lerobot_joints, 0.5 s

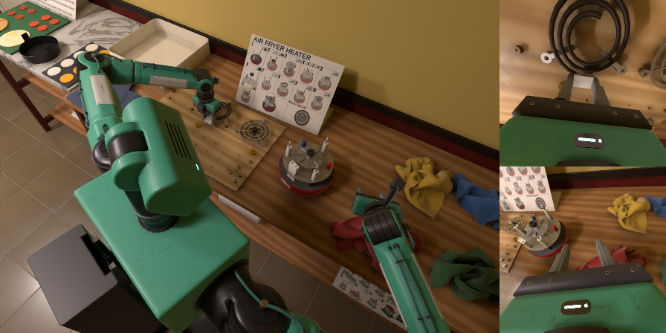R joints 69 69 -68 131 54 -51 39, 567 -215 1101, 69 42 -59, 52 -85 0, 52. L joints 92 76 -113 102 86 -69 41, 508 500 894, 0 0 -100, 26 -97 0, 35. Torso joints 676. Base. Camera -10 -323 1887, 40 43 -81, 74 -67 1
{"right_j1.pos": 68.9, "right_j2.pos": 68.5, "right_j3.pos": -68.1, "right_j4.pos": 131.4, "right_j5.pos": 54.4, "right_j6.pos": -51.0, "right_j7.pos": 39.4, "right_grip.pos": 47, "left_j1.pos": 92.2, "left_j2.pos": 76.1, "left_j3.pos": -112.7, "left_j4.pos": 101.5, "left_j5.pos": 86.3, "left_j6.pos": -69.4, "left_j7.pos": 40.8, "left_grip.pos": 32, "t1.pos": 676.1, "forward.pos": 0.0, "left.pos": 0.0, "turn_left.pos": 0.0}

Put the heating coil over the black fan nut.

{"right_j1.pos": 68.8, "right_j2.pos": 68.6, "right_j3.pos": -68.1, "right_j4.pos": 131.5, "right_j5.pos": 54.4, "right_j6.pos": -50.9, "right_j7.pos": 39.4, "right_grip.pos": 47, "left_j1.pos": 93.6, "left_j2.pos": 76.9, "left_j3.pos": -111.3, "left_j4.pos": 102.6, "left_j5.pos": 86.9, "left_j6.pos": -72.2, "left_j7.pos": 40.9, "left_grip.pos": 23, "t1.pos": 676.1, "forward.pos": 0.1, "left.pos": 0.2, "turn_left.pos": 0.0}
